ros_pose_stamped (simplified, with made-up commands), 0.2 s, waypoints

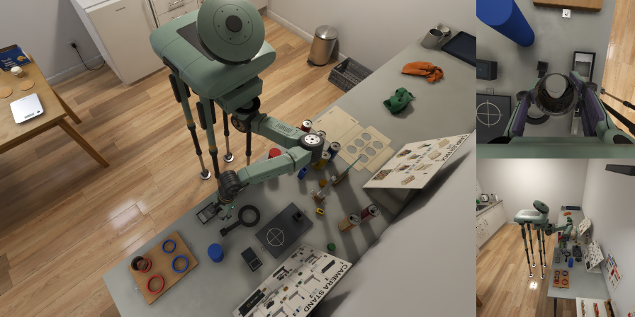R 494 -365 131, 2 -25 -97, -100 -8 0, 51. Base. Camera 792 -505 1167, -39 31 -87, 64 77 -1
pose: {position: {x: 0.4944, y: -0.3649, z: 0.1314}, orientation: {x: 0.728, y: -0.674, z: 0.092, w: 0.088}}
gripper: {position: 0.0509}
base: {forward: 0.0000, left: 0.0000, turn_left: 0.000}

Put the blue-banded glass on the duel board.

pose: {position: {x: 0.4811, y: -0.4196, z: 0.1294}, orientation: {x: 0.721, y: -0.680, z: 0.096, w: 0.093}}
gripper: {position: 0.0463}
base: {forward: -0.0002, left: -0.0002, turn_left: 0.000}
